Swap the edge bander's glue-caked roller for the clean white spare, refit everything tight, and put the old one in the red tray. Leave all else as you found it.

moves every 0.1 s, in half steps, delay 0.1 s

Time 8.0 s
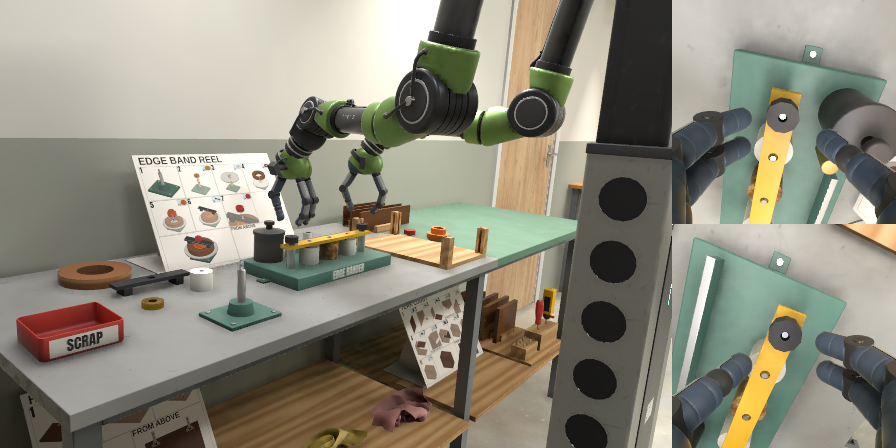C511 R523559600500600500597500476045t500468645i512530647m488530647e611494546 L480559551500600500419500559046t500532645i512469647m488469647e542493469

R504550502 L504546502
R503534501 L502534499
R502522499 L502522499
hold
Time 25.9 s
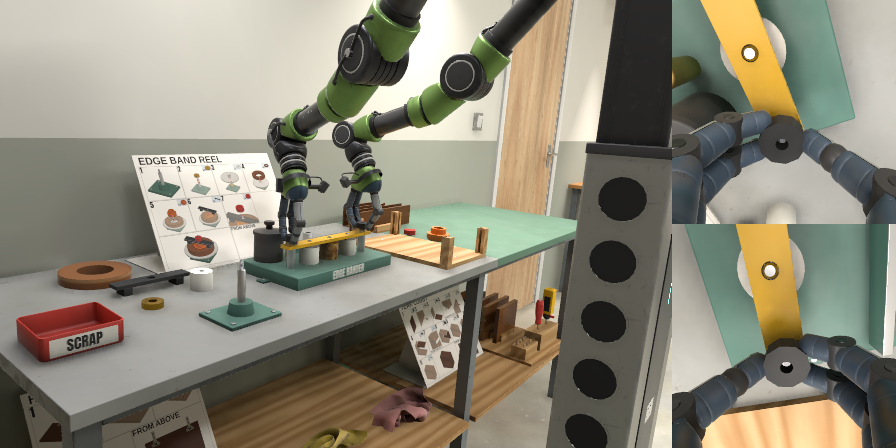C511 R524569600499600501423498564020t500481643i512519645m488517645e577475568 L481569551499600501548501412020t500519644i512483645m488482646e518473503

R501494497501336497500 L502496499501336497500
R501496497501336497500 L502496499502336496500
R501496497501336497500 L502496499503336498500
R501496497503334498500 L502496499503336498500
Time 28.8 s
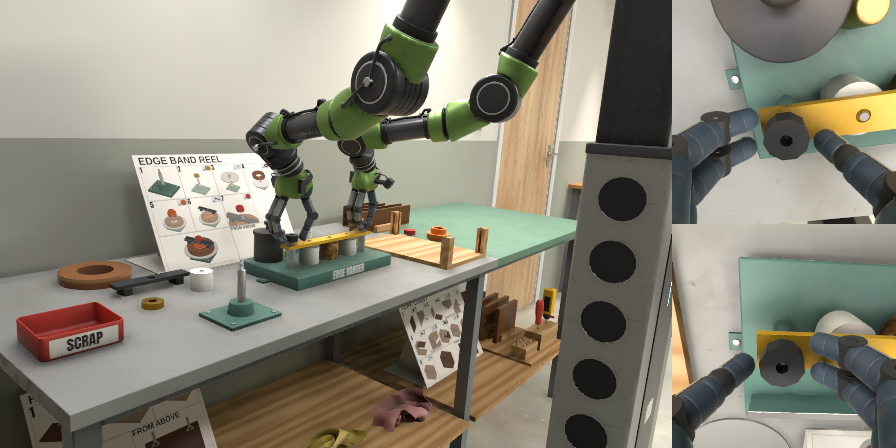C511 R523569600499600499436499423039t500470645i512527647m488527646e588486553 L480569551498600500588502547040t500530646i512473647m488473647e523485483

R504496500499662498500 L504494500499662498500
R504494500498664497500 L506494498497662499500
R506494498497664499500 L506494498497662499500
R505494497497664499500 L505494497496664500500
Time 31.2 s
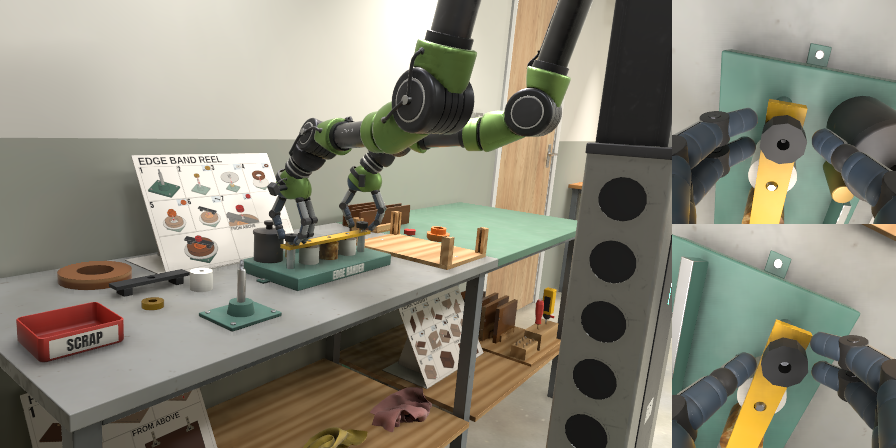C511 R523569600500600500597500475038t500471646i512527647m488527646e610493547 L480569551500600500420500559039t500529645i512473647m488472647e541493470

Rt500508500i500492500m500492500 Lt500492500i500508500m500509500
R499498498500498500500t500504499i500497499m500498499 Lt500488500i500511500m500512500
R500498500500496500500t500514495i500489497m500489497 L500498500500496500500t500497500i500501500m500501500
R500498500500488500500t500505500i500495500m500496500 L500498500500488500500t500492497i500506498m500506498
R502500499500460500500t500497501i500501501 L502500499500460500500t500480491i500516494m500515494
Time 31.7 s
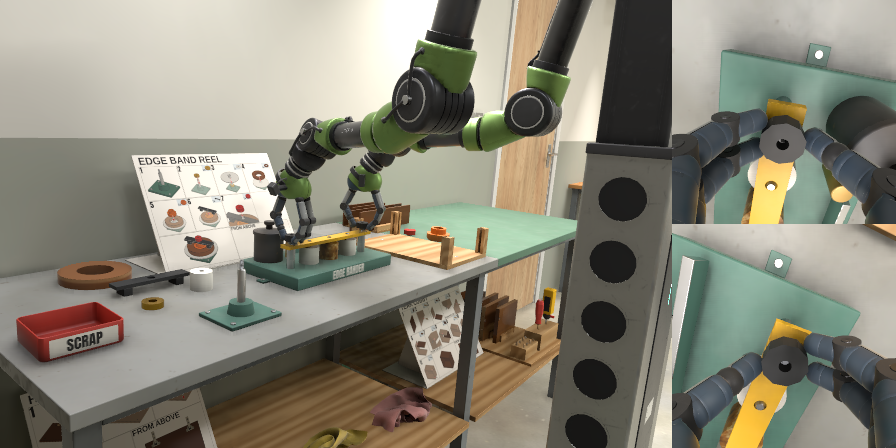C511 R523569600500600500597500476026t500478644i512521646m488522645e610493547 L480569551500600500419500559025t500522646i512479647m488480647e541493470

R503498498500428500500t500506498i500495499m500496499 L501498497500428500500t500470484i500525489m500525489
R503500498500390500500t500520491i500484494m500486495 L502498496500392500500t500470484i500524490
R501498497500364500500t500528486i500480491m500481492 L502498496500364500500t500469484i500525490m500524490
R501498497498346501500t500529485i500480491m500480491 L502496496499346503500t500470484i500524490
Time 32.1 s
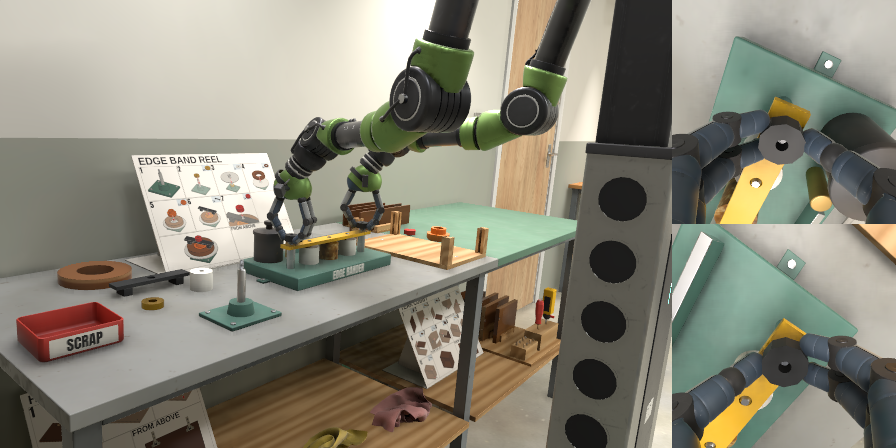C511 R523569600501600500600499506022t500479644i512518646m488519645e608493550 L480569551501600500405501532020t500519644i512482646m488482646e540492474

R502496496498340501500t500529485i500479491m500479491 L502496496499338503500
R503496498497338502500 L502496496498336504500
R502496499497336502500 L502496499497336502500
R502496499496336500500 L502496499496336500500
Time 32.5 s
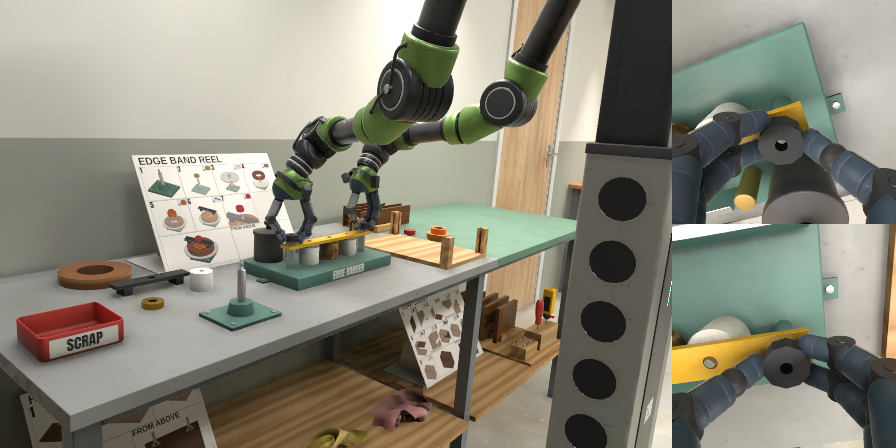C511 R524569600501600502562498579020t500481643i512518645m488518645e598488559 L480569551501600502413502450020t500519644i512482646m488482646e535488486

R502496499496336498500 L502496499497336499500
R502496499498336497500 L502496499497336499500
R502494499498336497500 L502496499497336499500
R502494499498336497500 L502496499498336497500
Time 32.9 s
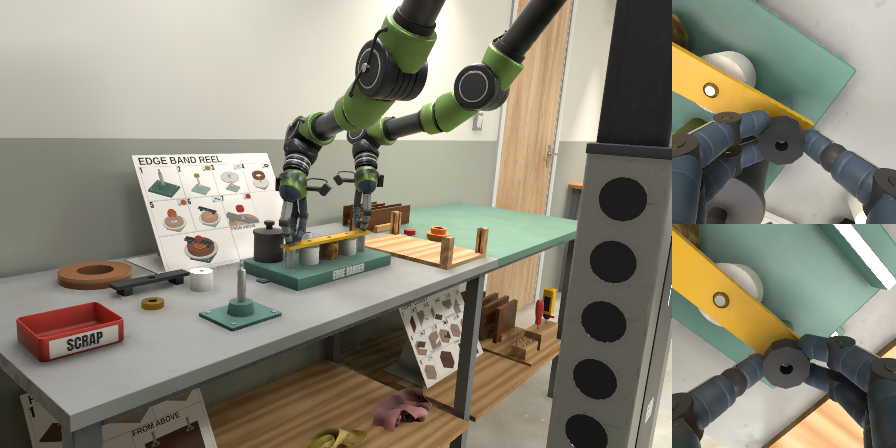C511 R524569600499600502478498598020t500481643i512518645m488518645e584479568 L481569551499600502484502401020t500519644i512482646m488482646e525478499

R501494497498336497500 L502496499498336497500
R501496497500336496500 L502496499500336496500
R501496497501336497500 L502496499501336497500
R501496497501336497500 L502496499501336497500
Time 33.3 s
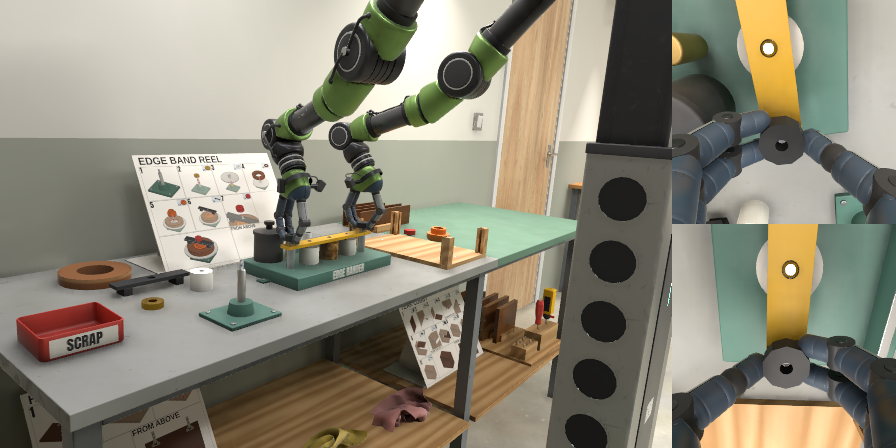C511 R524569600498600500411499545020t500481643i512518645m488518645e575474567 L481569551499600500566501425020t500519644i512482646m488482646e516472503

R501496497502334496500 L502496499501336497500
R501496497503334498500 L500496500502336496500
R501496497503334498500 L499496498503334498500
R501496497503336498500 L499496498503334498500
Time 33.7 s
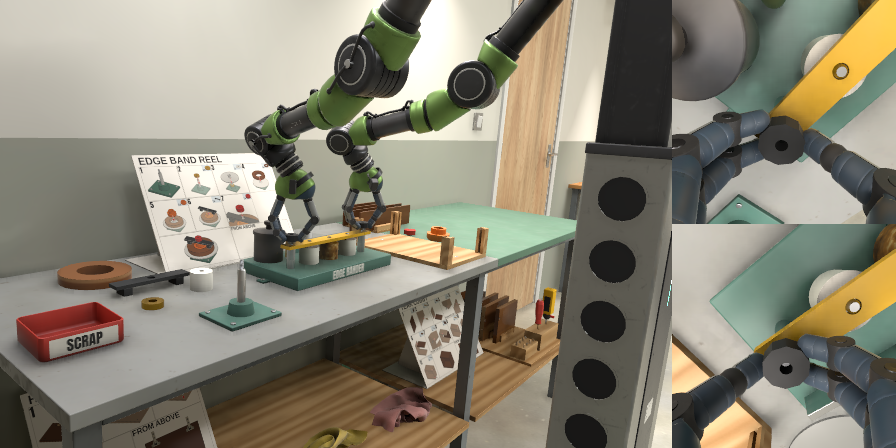C511 R524569600499600499409498460020t500480643i512518645m488518645e581481558 L481569551498600499600502503020t500519644i512482646m488482646e518480492

R501496497504334500500 L501496497503334498500
R501496497504334500500 L501496497503334498500
R502496496506336501500 L501496497504336500500
R502496496506346501500 L501496497506346501500
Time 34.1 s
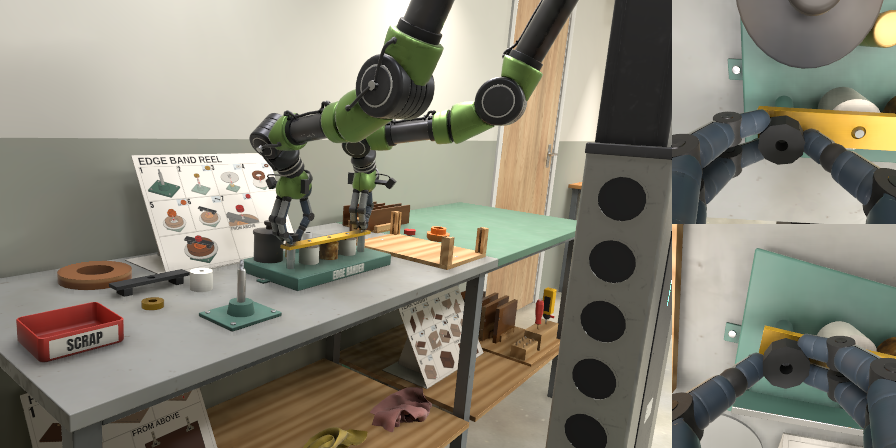C511 R524569600500600498474498403020t500481643i512518645m488518645e595489550 L481569552499600498561502579020t500519644i512482646m488482646e528489478

R502496496504356502500i500480492m500478491 L501496497506356501500
R501496497505384504500 L501496497506384501500
R501496497505426504500 L501496497506426501500
hold
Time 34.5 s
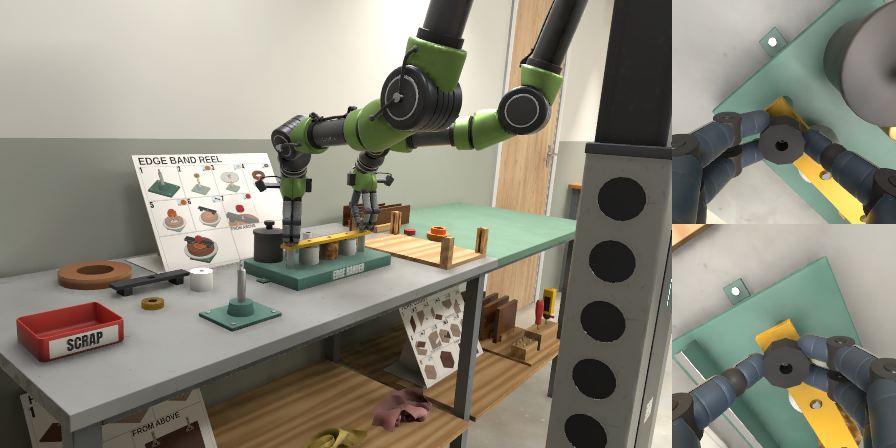C511 R523569600502600498550498414020t500480643i512518645m488518645e606493546 L480569551501600498486502599020t500519644i512482646m488482646e538493471

hold
hold
L502496499501498502500
hold
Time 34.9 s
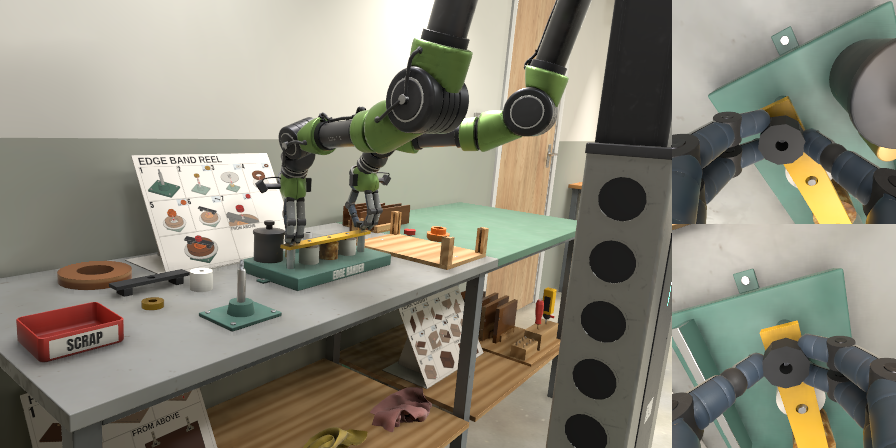C511 R523569600501600500563500423020t500481643i512518645m488518645e608493546 L480569551501600500471500596020t500519644i512482646m488482646e539493469

hold
hold
R503496498501504502500t500515494i500490497m500489496 L502496496501504502500t500484494i500513495m500513495
R502496496501512502500t500499500i500499500m500499500 L502496496501510502500t500501500i500501500m500501500
R504494495500540500500t500499500i500501500m500501500 L502494496500526500500t500501500i500499500m500499500
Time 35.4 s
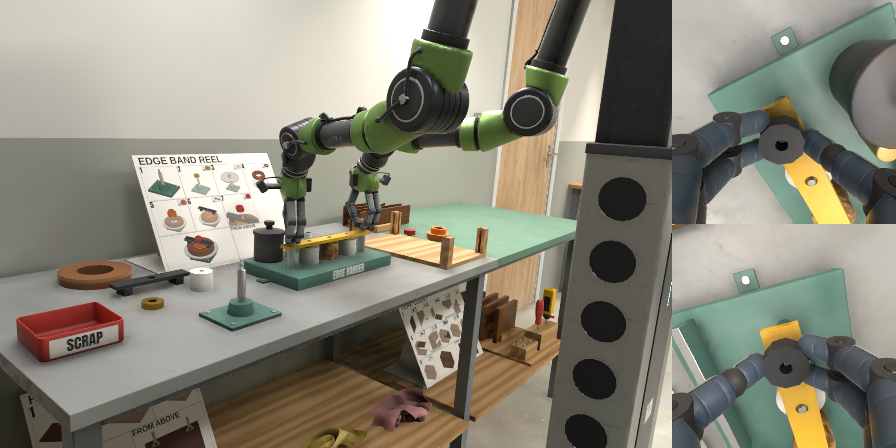C511 R523569600500600500563500422021t500480643i512518645m488518645e608493545 L480569551500600500471500596020t500520644i512482646m488482646e539493469

R503492498500572500500t500498500i500503500m500502500 L502492496500546500500t500502500i500498500m500497500
R503492498500608500500t500498500i500504500m500504500 L502494496500580500500t500502500i500496500m500496500
R502494499500636500500 L502496499500610500500t500504500i500494500m500493500
R500496500503652501500t500500499 L502498499502632499500t500506500i500494500m500494500
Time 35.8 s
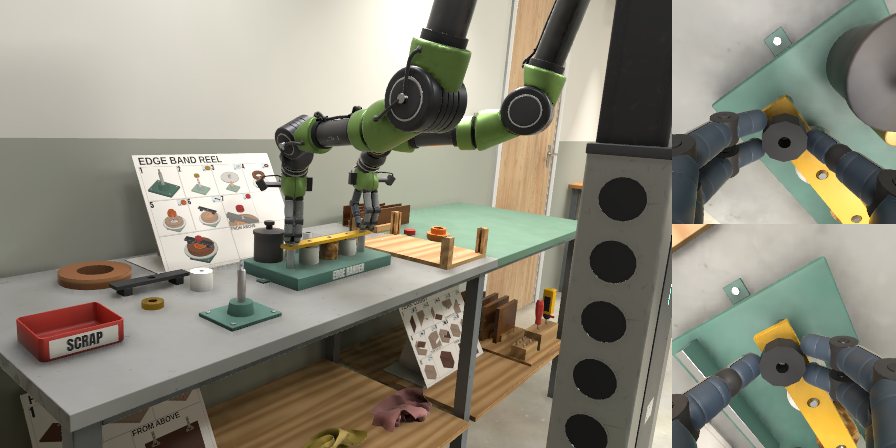C511 R524568600500600499536499407028t500476644i512521645m488521645e605493546 L481568551500600499491501600027t500524644i512479646m488479646e538493470

R500496500504660500500 L501496502502644499500t500506500
R501496502503662498500 L501496502502648499500t500503501
R501496502502664499500 L501496502502648499500t500500501m500499501
R503496501501664497500t500501500 L503496501501648497500
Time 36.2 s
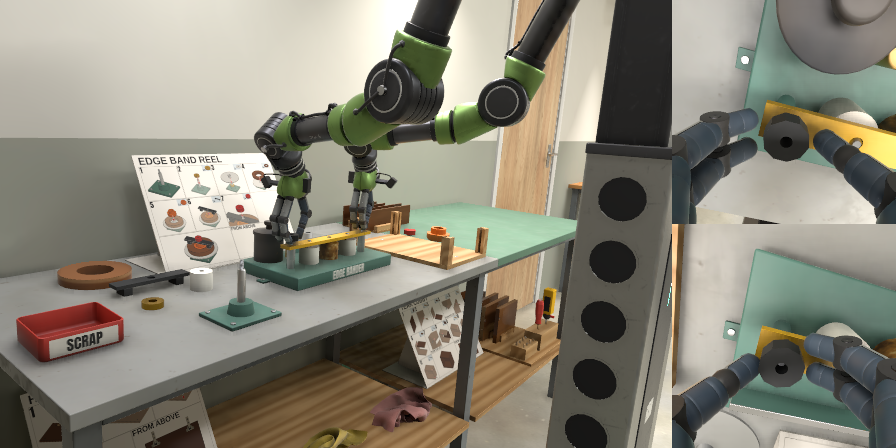C511 R524568600499600499455499411031t500475643i512522646m488523645e592488551 L481568551499600499561501579039t500530645i512473646m488474646e529489477

R504496500501664497500 L502496499501648497500m500499500
R504494500499664498500t500502500 L503494498498648497500t500499500
R503494498499662498500 L503494498498648497500
R503494498497662499500 L505494497497648499500
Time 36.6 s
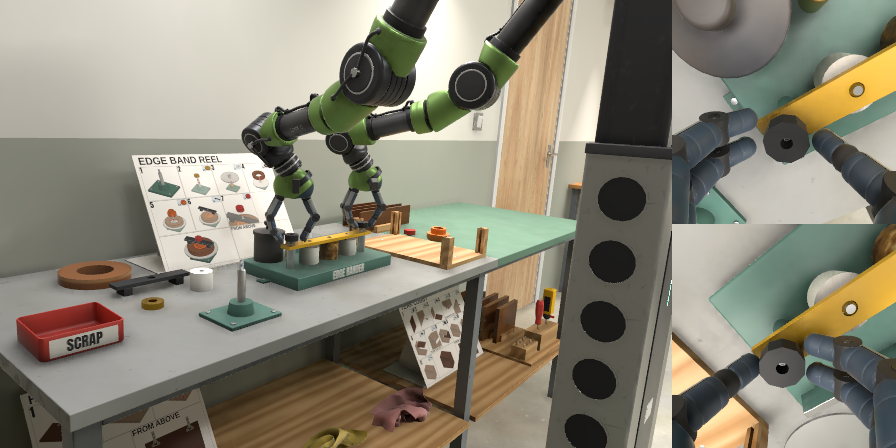C511 R523569600499600501402499479030t500475643i512523646m488523645e579479559 L480569551499600501599501511039t500529645i512473646m488473646e519481489

R503494498497662499500 L505496497497648499500
R503496498497664499500 L505496497497648499500
R503496498497664499500 L505494497496648500500
R503496498497664499500 L502494496497648502500
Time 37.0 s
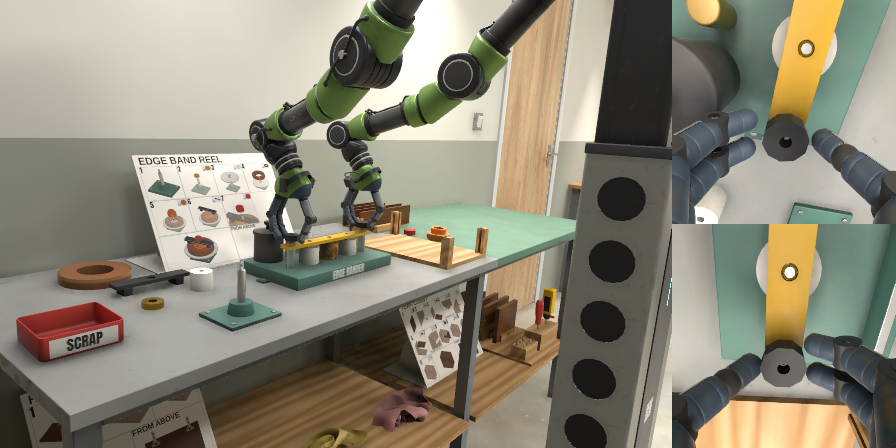C511 R523568600499600502422499562030t500476643i512523646m488523645e576475567 L480569551500600502577501437039t500529645i512473646m488472646e515474500

R503496498497664502500 L502496496497648502500
R503496498498664504500t500499500 L502496496498648501500
R502496496498664504500 L502498496499648503500
R502496496499664503500 L501498494499648503500
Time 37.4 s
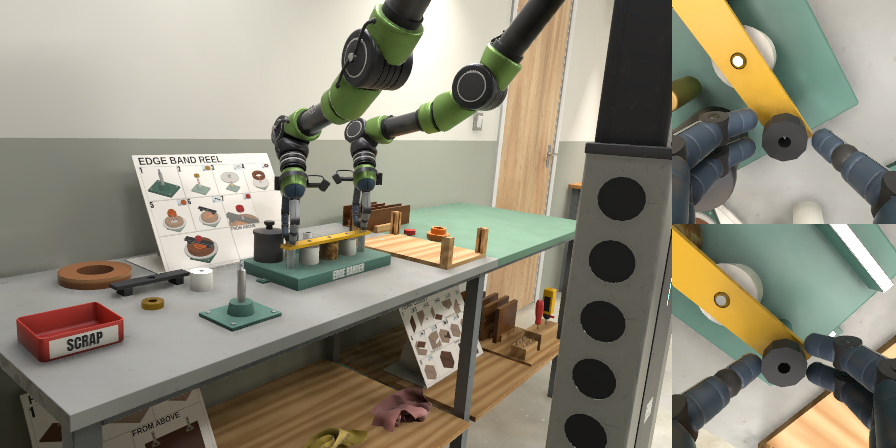C511 R523568600501600502499498600030t500476643i512523646m488523645e587481566 L480568551501600501508501400039t500529645i512473646m488472646e521476502

R502498496499664503500i500502500m500502500 L501498494499648503500
R502500496499664503500t500499501i500503500m500503500 L500498496499648503500
R501502497500662504500i500503501m500503501 L500500496500648504500
R499502498500654504500t500499501 L501502497500640504500
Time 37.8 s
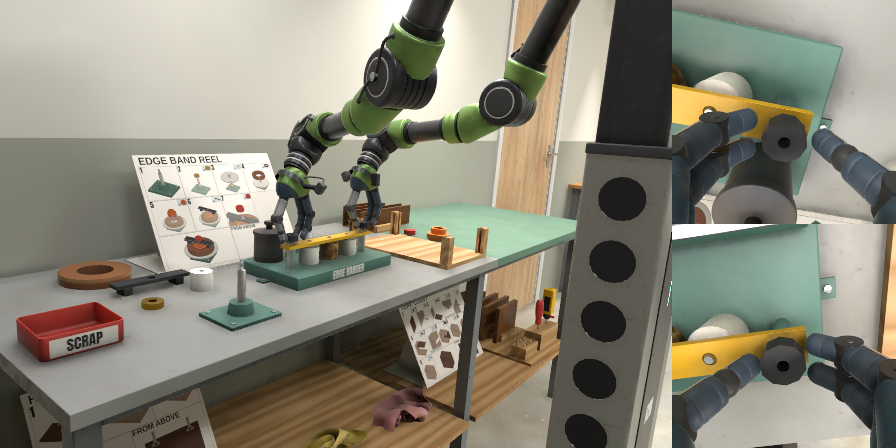C511 R524568600502600500577498564032t500475644i512524646m488524645e600489557 L481568551502600501434502425039t500529645i512473646m488472646e531484492

R499500498502644503500t500498501i500502501 L499502498500632504500
R496498498503614505500m500501500 L499500498500604504500
R496498498503572505500 L497500499502566503500
hold
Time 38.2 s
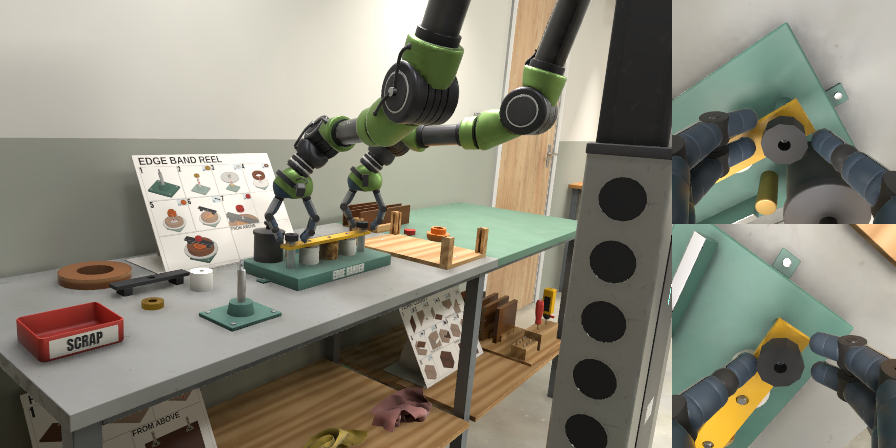C511 R524569600502600499600498490037t500473645i512526647m488527646e608493549 L481569551501600499401501487039t500529645i512473646m488472646e538490480

Rt500499500i500501500
R500500500503504501500 L502498499501504502500
hold
R502498499
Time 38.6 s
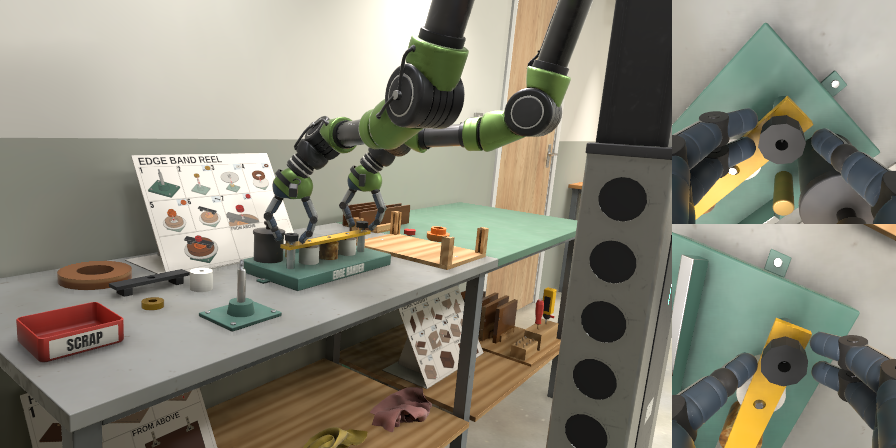C511 R523569600500600500597500475038t500472645i512527647m488527646e610493547 L480569551500600500400500501039t500529645i512473646m488472646e539491478

hold
Rt500508500i500491500m500492500 Lt500492500i500507500m500508500
Rt500511500i500488500m500489500 L500500500t500488500i500511500m500511500
R500500500500498500500t500503500i500499499m500499500 L499500498500498500500t500495500i500504500m500504500
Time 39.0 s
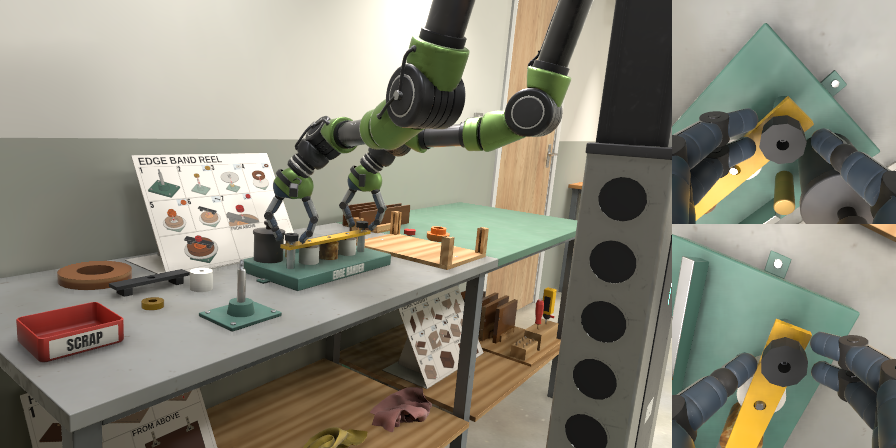C511 R523569600500600500597500475035t500473645i512526647m488526646e610493547 L480569551500600500400500501035t500527645i512474646m488474646e539491477

R499500498500494500500t500507498i500494498m500495499 L499500498500494500500t500492497i500506498m500506498
R501500497500480500500t500519492i500485494m500486495 L501498497500482500500t500481491i500513495m500515494
R501498497500458500500t500530484i500476490m500476490 L502498499500464500500t500470484i500522491m500525490
R503498498500428500500t500529484i500476489 L502498499500436500500t500471484i500522491m500526489
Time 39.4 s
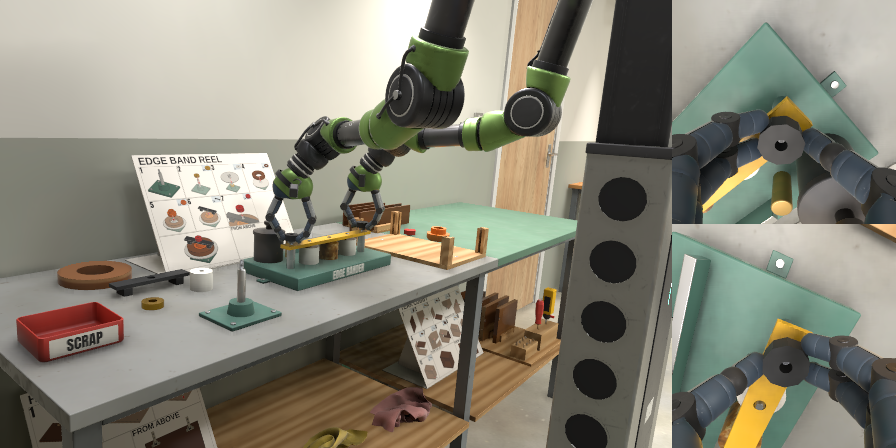C511 R523569600500600500598500478022t500480644i512520646m488519646e610493547 L480569551500600500400500498022t500519644i512481645m488479646e539491478

R503496498499394498500t500525488i500478492m500481493 L503496498500402500500t500471484i500523490m500527488
R503496498500366500500m500481492 L503496498500376500500m500527489
R503496498498348501500t500528486i500476490m500478491 L503496498500358500500t500471485
R502496496497340502500t500529485i500475489m500477490 L503496498498350501500
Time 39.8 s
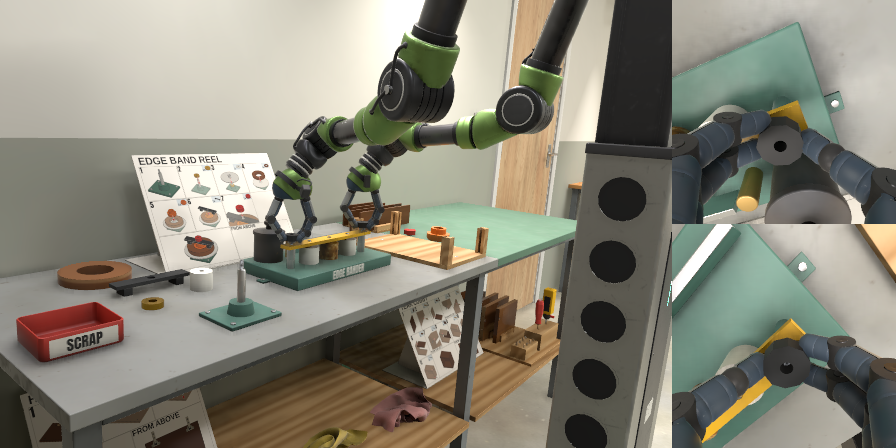C511 R523569600502600501597498526020t500481644i512519646m488518645e606492552 L480569551501600501410501455020t500518644i512482645m488480646e535488485

R503496498497338502500 L502496499498346501500
R502496499496336500500 L502496499497344499500
R502496499497336499500 L502496499497344499500
R502496499496336498500 L502496499497344499500
